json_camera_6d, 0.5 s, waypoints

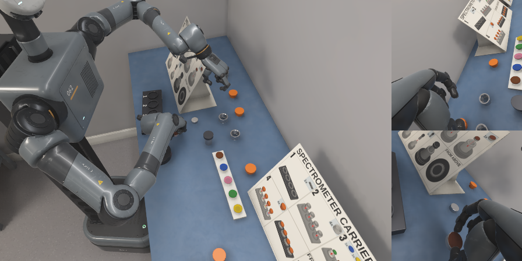R -84 11 1159, 6 57 82, 67 -63 39, 14, tips 16 25 108, 26 65 110, 6 44 70, -13 40 62. L 84 -177 1073, 6 62 78, -89 -33 32, 22, tips 18 -19 108, 26 -73 109, 6 -44 75, -13 -40 67. Camera 1768, -6 -62 -78
{"right": {"position": [-0.084, 0.011, 1.159], "rotation": [-0.739, -0.527, 0.419, 0.670, -0.634, 0.386], "gripper": 0.014, "thumb": [0.016, 0.025, 0.108], "index": [0.026, 0.065, 0.110], "middle": [0.006, 0.044, 0.070], "ring": [-0.013, 0.040, 0.062]}, "left": {"position": [0.084, -0.177, 1.073], "rotation": [-0.455, 0.712, -0.535, -0.889, -0.325, 0.323], "gripper": 0.022, "thumb": [0.018, -0.019, 0.108], "index": [0.026, -0.073, 0.109], "middle": [0.006, -0.044, 0.075], "ring": [-0.013, -0.040, 0.067]}}

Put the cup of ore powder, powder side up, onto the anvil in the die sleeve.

{"right": {"position": [-0.150, 0.040, 1.089], "rotation": [-0.738, -0.575, 0.354, 0.675, -0.630, 0.385], "gripper": 0.000, "thumb": [0.020, 0.040, 0.101], "index": [0.025, 0.048, 0.101], "middle": [0.006, 0.044, 0.064], "ring": [-0.013, 0.041, 0.058]}, "left": {"position": [0.084, -0.177, 1.072], "rotation": [-0.455, 0.712, -0.534, -0.889, -0.325, 0.323], "gripper": 0.023, "thumb": [0.018, -0.020, 0.108], "index": [0.027, -0.073, 0.109], "middle": [0.006, -0.043, 0.074], "ring": [-0.013, -0.040, 0.067]}}
